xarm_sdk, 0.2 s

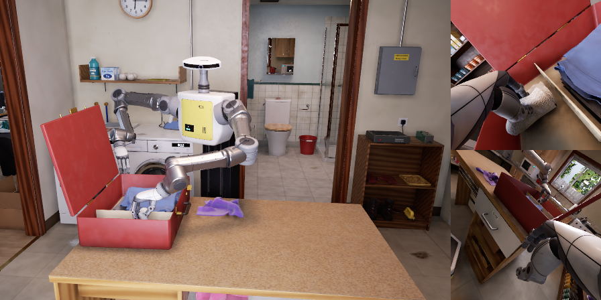R 386 -306 73, 9 12 -99, 57 81 14, 44, tips 14 21 134, 25 81 135, 6 81 135, -12 81 132. L 761 207 88, 11 -19 -97, -49 84 -22, 1, tips 18 -44 133, 25 -62 136, 7 -61 135, -12 -54 131. Base. Camera 1673 1184 729, -81 -52 -27, -54 84 1
right.set_servo_cartesian([385.6, -305.6, 72.8, 171.8, 0.2, 144.8])
right.set_gripper_position(358)
right.move_thumb(13.7, 20.8, 133.5)
right.move_index(25.3, 80.6, 135.0)
right.move_middle(6.4, 80.8, 135.3)
right.move_ring(-11.7, 81.3, 131.6)
left.set_servo_cartesian([761.5, 206.9, 87.7, -167.1, -0.1, -150.0])
left.set_gripper_position(11)
left.move_thumb(17.6, -44.2, 133.3)
left.move_index(25.1, -62.1, 136.1)
left.move_middle(7.1, -61.4, 135.4)
left.move_ring(-11.7, -54.1, 131.4)
base.move(0.0, 0.0, 0.0)

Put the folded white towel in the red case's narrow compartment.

right.set_servo_cartesian([385.6, -305.8, 72.7, 171.8, 0.2, 144.8])
right.set_gripper_position(360)
right.move_thumb(14.2, 20.5, 133.6)
right.move_middle(6.3, 81.0, 135.3)
right.move_ring(-11.7, 81.7, 131.6)
left.set_servo_cartesian([757.4, 213.2, 79.4, -168.3, 0.0, -150.3])
left.set_gripper_position(0)
left.move_thumb(22.6, -82.2, 111.3)
left.move_index(20.3, -35.1, 123.0)
left.move_middle(6.0, -47.3, 129.4)
left.move_ring(-11.7, -54.3, 131.2)
base.move(0.0, -0.1, 0.0)
